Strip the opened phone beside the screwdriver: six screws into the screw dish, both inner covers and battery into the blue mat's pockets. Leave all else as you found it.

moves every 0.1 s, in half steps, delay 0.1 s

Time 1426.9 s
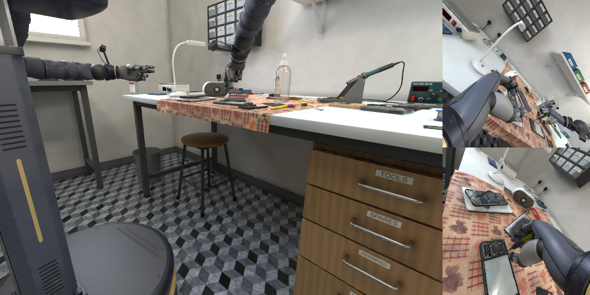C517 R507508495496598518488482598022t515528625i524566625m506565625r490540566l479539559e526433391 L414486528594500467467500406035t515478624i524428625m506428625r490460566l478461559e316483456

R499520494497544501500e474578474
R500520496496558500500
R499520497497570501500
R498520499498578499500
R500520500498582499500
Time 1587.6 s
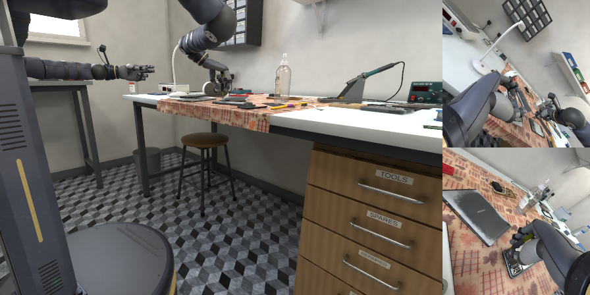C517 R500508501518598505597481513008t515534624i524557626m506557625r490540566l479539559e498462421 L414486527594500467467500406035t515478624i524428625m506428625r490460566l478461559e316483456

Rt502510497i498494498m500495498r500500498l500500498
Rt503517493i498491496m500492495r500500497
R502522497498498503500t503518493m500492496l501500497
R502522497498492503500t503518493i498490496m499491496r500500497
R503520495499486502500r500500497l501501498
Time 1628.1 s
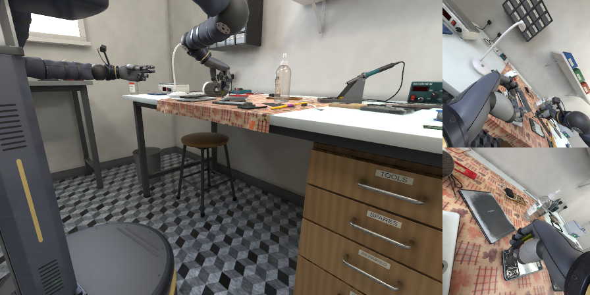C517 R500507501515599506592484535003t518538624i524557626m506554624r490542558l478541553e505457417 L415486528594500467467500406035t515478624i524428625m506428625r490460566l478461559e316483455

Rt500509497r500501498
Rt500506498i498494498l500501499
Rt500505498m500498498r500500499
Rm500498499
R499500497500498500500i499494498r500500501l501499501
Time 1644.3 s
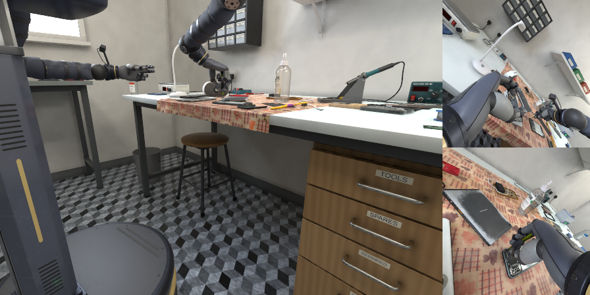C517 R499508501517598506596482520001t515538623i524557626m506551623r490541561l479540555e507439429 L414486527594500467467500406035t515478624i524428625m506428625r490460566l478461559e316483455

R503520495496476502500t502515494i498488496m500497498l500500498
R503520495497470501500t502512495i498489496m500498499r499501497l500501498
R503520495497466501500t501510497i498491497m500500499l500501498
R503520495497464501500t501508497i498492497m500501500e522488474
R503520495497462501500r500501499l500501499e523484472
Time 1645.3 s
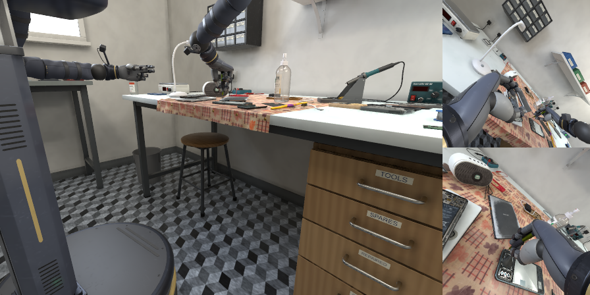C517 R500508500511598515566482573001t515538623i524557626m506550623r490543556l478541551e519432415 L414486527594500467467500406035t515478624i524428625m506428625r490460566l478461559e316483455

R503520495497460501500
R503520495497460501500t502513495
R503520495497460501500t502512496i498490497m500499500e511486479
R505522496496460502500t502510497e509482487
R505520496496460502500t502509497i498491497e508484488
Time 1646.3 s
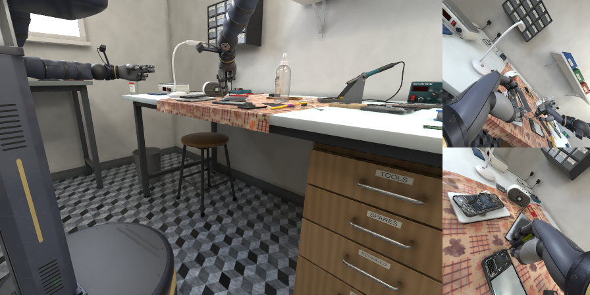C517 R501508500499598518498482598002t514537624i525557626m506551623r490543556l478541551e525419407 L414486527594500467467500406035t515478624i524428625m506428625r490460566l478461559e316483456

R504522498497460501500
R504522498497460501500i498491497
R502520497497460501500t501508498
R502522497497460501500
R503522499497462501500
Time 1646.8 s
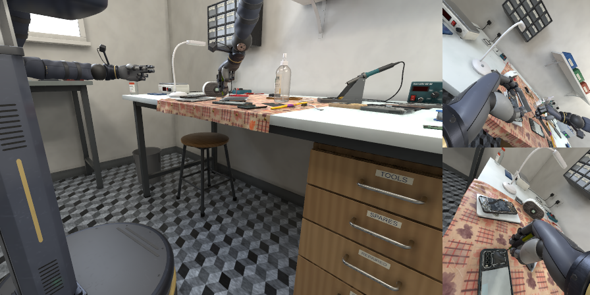C517 R501508501493598516462482591001t514538624i525557626m506551623r490543556l478541551e522411414 L414486527594500467467500406035t515478624i524428625m506428625r490460566l478461559e316483456

R501520498497464501500t502507498i498492498e487518525 Le501500498
R501520498497468498500t501505498i498493498m500501500e491524513
R502522497497472498500t501504499i498495498m501502501r500500501l500500501e494530510
R502522497497476501500t501503499i498495498r500499502l501499502e494532510
R502520497497480501500t501502499r500499503l501499503e494528510
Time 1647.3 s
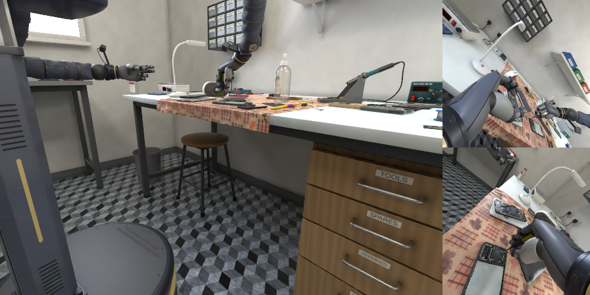C517 R501508501488598513437483576002t514537624i525557626m506552623r490543556l478541552e519413420 L414486527594500467467500406035t515478624i524428625m506428625r490460566l478461559e316483455

R500522496498484499500t501503499m500501501r500499503e496526507
R500522496498490499500t501504499i498494498
Rt501508498i498492498m500499500r500500499l500500499
Rt501509498r500501498l500501498
Rt501508498
Rt501506498i498493497m500501500r500501498l500501498
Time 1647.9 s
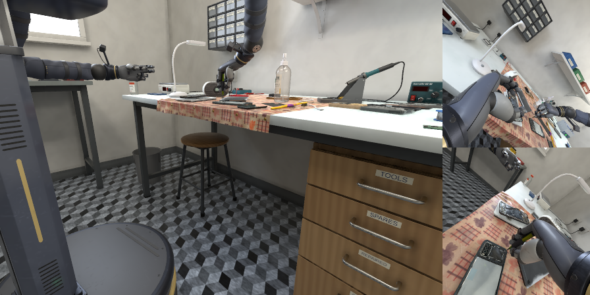C517 R501508501487598512430482569001t514538624i525557627m506551624r490542558l478541553e519416421 L414486527594500467467500406035t515478624i524428625m506428625r490460566l478461559e316483455

Rt501504499i498494498r500500499l500500499
Rt501502499m500501501r500499501l501500501
Ri498495498m500502501r500499503l501499502
Rt501501499i499497499m500501500r500500501l500500501
Rt500501500i501500500m500500499r500501499l499500499
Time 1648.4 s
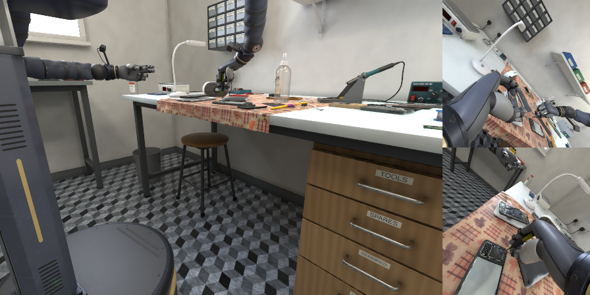C517 R501508501487598512430482569002t514537624i525557626m506552624r490542559l479541553e519416421 L414486527594500467467500406035t515478624i524428625m506428625r490460566l478461559e316483455

Rt500499500i500501500m500501500
Rt500498500i500503499m500503500
Rt500496500i499504499m500505500r500500499
Rt500492500i500509499m500511501r500499501l501500501
Ri499508500m501513502r500500503l500500503
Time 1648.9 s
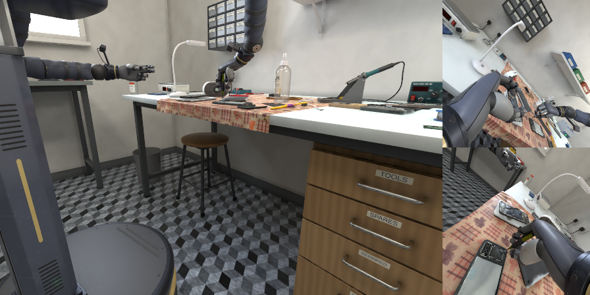C517 R501508501487598512430482569009t514534624i525561626m506555623r490543557l478541552e519416421 L414486527594500467467500406035t515478624i524428625m506428625r490460566l478461559e316483455

Ri499504500m501511502r500500504l501500504
Rt501498501i499500500m500504501r500499503l500499503
Rr500499503
Rl500500502
Ri500499500m500499500r500500502
Rr500500502l501500502
hold
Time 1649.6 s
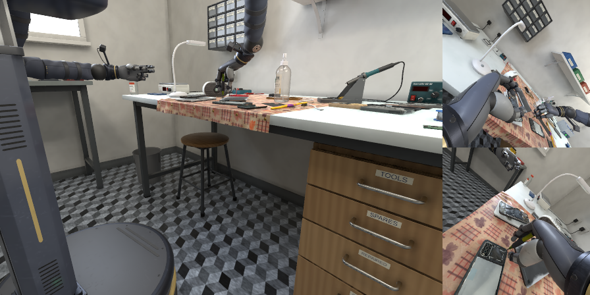C517 R501508501487598512430482569023t515528625i524566626m506566625r490541563l478540557e519416421 L414486527594500467467500406035t515478624i524428625m506428625r490460566l478461559e316483455

Rr500500502
Rr500499501l500499501
Rr500499501
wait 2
R499522494497518501500e509510482
R498522492497540501500e519504463
R497520491498560499500
R495520492500574500500
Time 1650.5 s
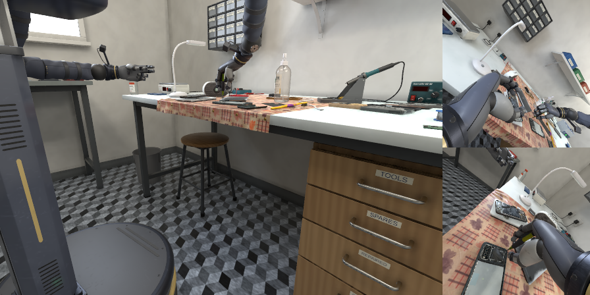C517 R501508501488598513441482579023t515528625i524566626m506566625r490540566l478539559e521416417 L414486528594500467467500406035t515478624i524428625m506428625r490460566l478461559e316483455

R496520495500580500500
R496520495498582499500
R496522495497584501500
R496522495497584501500
R495520497497582501500
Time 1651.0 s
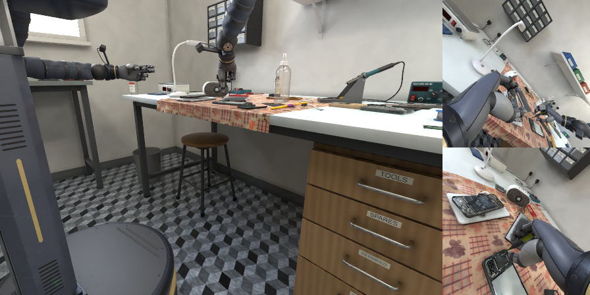C517 R500508501501598519511481598023t515528625i524566626m506566625r490540566l478539559e524416411 L414486527594500467467500406035t515478624i524428625m506428625r490460566l478461559e316483455

R497520498497582501500e472544546
R497522498497584501500e463540562
R496522500497584501500e455542566
R496520500496584500500e448546566
R497520501494580501500e444548561
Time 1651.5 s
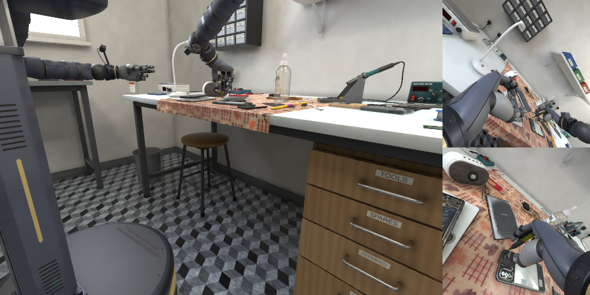C517 R500508501513598514577482561023t515528625i524566626m506566625r490540566l478539559e516425422 L414486527594500467467500406035t515478624i524428625m506428625r490460566l478461559e316483455

R497520501496566502500e450542549
R497520498497550501500e460530536
R498520496497528501500e474520521
R499520497497510501500
hold
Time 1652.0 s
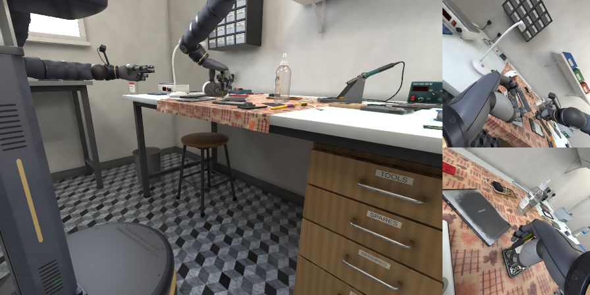C517 R499508501517598505597482514023t515528625i524566626m506566625r490540566l478539559e506432434 L414486527594500467467500406035t515478624i524428625m506428625r490460566l478461559e316483455

hold
hold
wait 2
Rt500506500i500494500m500495500
hold
Rt500506500i500494500m500495500
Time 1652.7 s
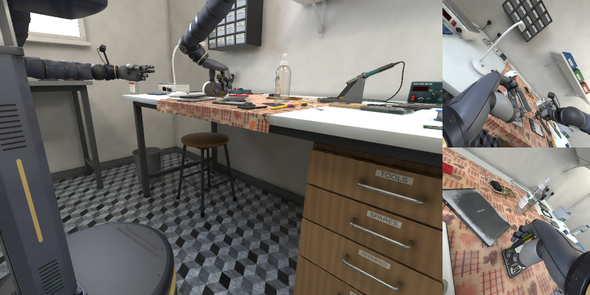C517 R499508501518598504598482513018t515530625i524563626m506563625r490540566l478539559e506432434 L414486527594500467467500406035t515478624i524428625m506428625r490460566l478461559e316483455

Rt500506500i500494500m500495500
Rm500495500
Rt500502499i499498499m500500499
Rt501509497i498496498m500498499r500500499l501500499
Rt502515494i498493497m500496497r500500497l501500497
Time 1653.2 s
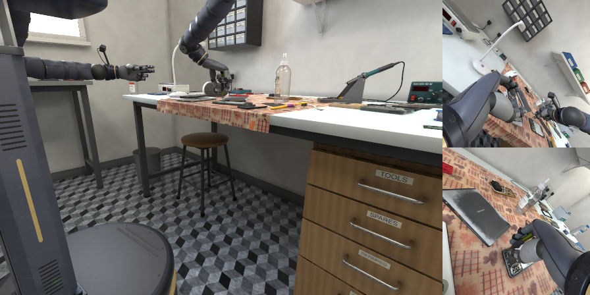C517 R499508501518598504598482513007t515536625i524558626m506558625r490540566l478539559e506432434 L414486527594500467467500406035t515478624i524428625m506428625r490460566l478461559e316483455

R502520497499496502500t502517493i498491496m500494497
R502520497499492502500t502518493i498490496r500500497
R502520497497486501500t503518493i498489496m499495498r500500497l501501498
R502520497496482502500l501501498
R503520495496478502500r500500497l500500498
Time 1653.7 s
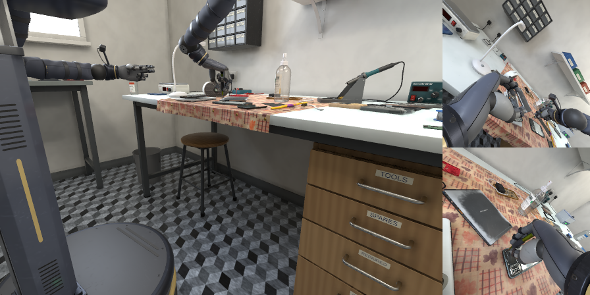C517 R499508501517598506596482520003t514538624i524557625m506555623r491540561l479540555e507432433 L414486527594500467467500406035t515478624i524428625m506428625r490460566l478461559e316483455

R503520495497474501500t503518493m500495498r499500497l500500498
R503520495499468502500e520490480
R503520495499464502500t503519493r500501498l500501498
R503520495497460501500
R503520495497458501500
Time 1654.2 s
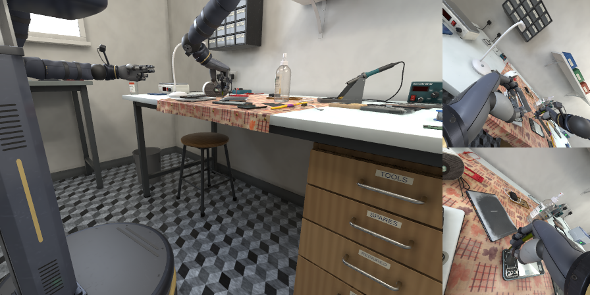C517 R499508501515598510587482546002t514538624i524557625m506554623r490541558l479540552e512428428 L414486527594500467467500406035t515478624i524428625m506428625r490460566l478461559e316483455

R505520496497458501500r499501499l500501499
R505520496497458501500e521486471
R505520496499458502500e521486468
R505520496499456502500t503518493r500501499e519486470
R505520496497456501500
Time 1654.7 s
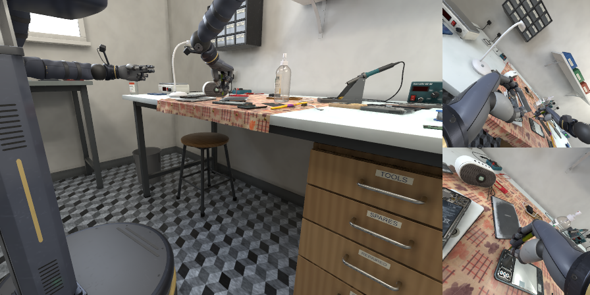C517 R500508501510598515562482576002t513538624i524557625m506554623r490542557l478542551e519423419 L414486527594500467467500406035t515478624i524428625m506428625r490460566l478461559e316483455

R504520498497458501500
R504520498497458501500
R505520496499456502500
R505520496499456502500
R504520498497458501500
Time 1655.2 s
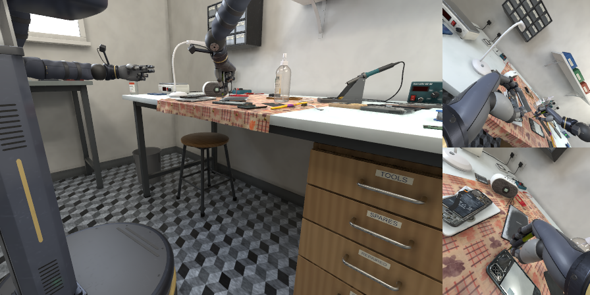C517 R500508500504598518526482595002t513538624i524557625m506554623r490542556l478542551e523419412 L414486527594500467467500406035t515478624i524428625m506428625r490460566l478461559e316483455

R504520498497458501500e501490498
R504520498497456501500e498490506
R503520499497456501500
R503520499497456501500
R503520499499456502500
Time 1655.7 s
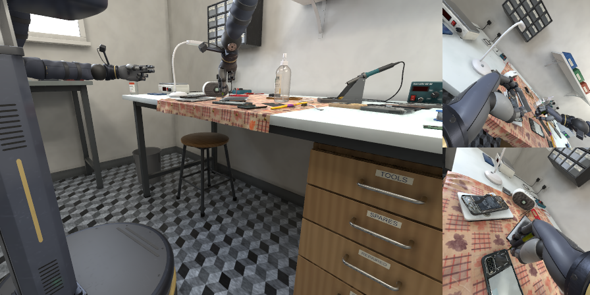C517 R501508501497598517487482598002t513538624i524557625m506554623r490542556l478542551e523414411 L414486527594500467467500406035t515478624i524428625m506428625r490460566l478461559e316483455

R503520499499458502500t504517494i498491497r500501500
R501520498497458501500
R501520498498458499500
R501520498498462499500
R500520500497466501500t503515494i498492497m500498499
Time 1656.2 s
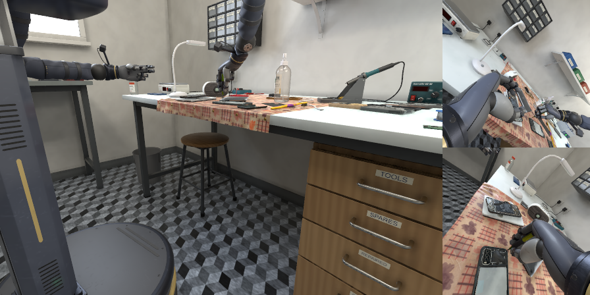C517 R501508501491598515451482585002t513538624i524557625m506554623r490543556l478542551e522413415 L414486527594500467467500406035t515478624i524428625m506428625r490460566l478461559e316483456

R500520500499470502500t503514495e491532513
R500520500499476502500e495538504
R501520498497480501500i498493497e495536504
R499520497498482499500
R498520499498488499500i498492497
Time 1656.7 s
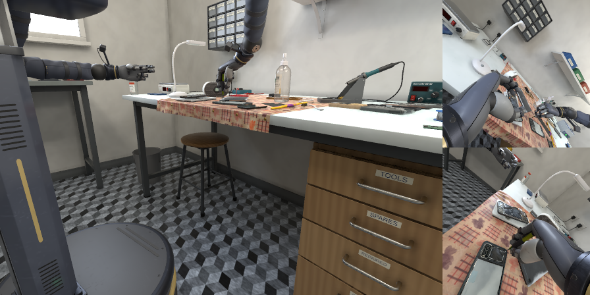C517 R501508501487598512432482571002t513538624i524557625m506554623r490543556l478542551e520418418 L414486527594500467467500406035t515478624i524428625m506428625r490460566l478461559e316483455

hold
Rt504516494i498491497m500497499
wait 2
Rt502508497i499496498m500499499
Rt499500500i500500499m500501500
Rt500499500i500502500m500502500
Rt500498500i500503500m500503500
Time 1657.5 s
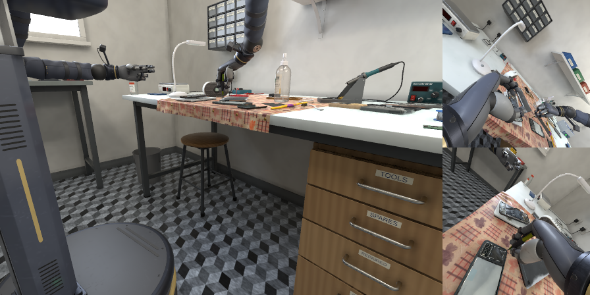C517 R501508501487598512430483569003t513537624i525557625m505554623r490543556l478542551e520419419 L414486527594500467467500406035t515478624i524428625m506428625r490460566l478461559e316483455

Rt500497500i500504500m500504500
Rt501492500i500507500m500509501r500499502l500499501
Rt502492500r500500504l501497503
R500522496i499504500m501506501r500499504l501498505
Rt501498500i499501500m501503501r500497504
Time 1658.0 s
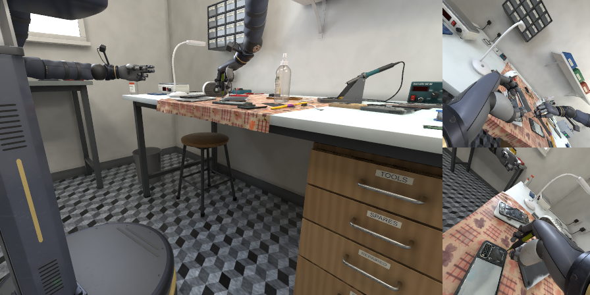C517 R501508501487598512430482569019t514530624i525565625m505563624r490542558l478540552e520419419 L414486527594500467467500406035t515478624i524428625m506428625r490460566l478461559e316483455

Rr500498504
R500522496498510499500r500498504l500500502
R500522493500528500500r500500502
R498522492499548502500r500500502l500500502
R497522491497568501500l500500502
